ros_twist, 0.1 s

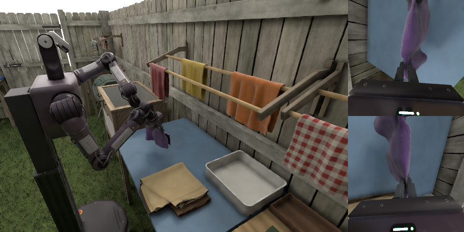R 543 -135 215, 46 7 -89, 87 18 46, 8. L 516 7 215, 45 7 -89, -87 -19 -46, 9. Base. Camera 137 -1054 811, 43 79 -44, 88 -48 -1

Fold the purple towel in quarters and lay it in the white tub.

right_twist: {linear: {x: -0.008, y: -0.011, z: 0.021}, angular: {x: 0.12, y: -0.18, z: -0.36}}
right_gripper: {position: 0.005}
left_twist: {linear: {x: 0.038, y: 0.024, z: 0.032}, angular: {x: 0.13, y: -0.17, z: -0.38}}
left_gripper: {position: 0.005}
cmd_vel: {linear: {x: 0.000, y: 0.000}, angular: {z: 0.00}}
